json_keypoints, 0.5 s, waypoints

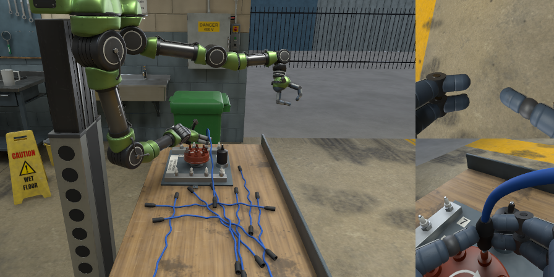R 418 308 155, 76 50 -41, 57 -82 7, 10, tips 0 -13 128, 12 14 129, -12 13 131. L 840 285 363, 54 -43 -73, -82 -8 -56, 29, tips 0 24 130, 12 -23 131, -12 -23 131. Base. Camera 409 -1196 750, 1 93 -36, 100 0 1
{"right": {"points": [326.5, 248.0, 203.6, 409.6, 320.5, 153.9, 426.7, 296.2, 155.9], "thumb": [0.0, -13.2, 128.1], "index": [11.5, 14.2, 129.1], "middle": [-11.5, 13.1, 130.8]}, "left": {"points": [775.8, 336.6, 450.5, 819.8, 283.5, 349.2, 860.6, 287.4, 376.9], "thumb": [0.0, 24.0, 129.6], "index": [11.5, -22.5, 130.8], "middle": [-11.5, -22.5, 130.8]}, "base": [0.0, 0.0, 0.000]}

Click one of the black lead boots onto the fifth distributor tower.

{"right": {"points": [324.8, 250.0, 183.4, 411.3, 317.2, 133.3, 422.7, 300.9, 135.2], "thumb": [0.0, -3.3, 124.7], "index": [11.5, 1.2, 121.1], "middle": [-11.5, -2.9, 118.8]}, "left": {"points": [775.9, 336.5, 450.5, 819.6, 283.3, 349.1, 860.7, 287.3, 377.0], "thumb": [0.0, 24.2, 129.7], "index": [11.5, -22.0, 130.2], "middle": [-11.5, -22.0, 130.2]}, "base": [0.0, 0.1, 0.000]}
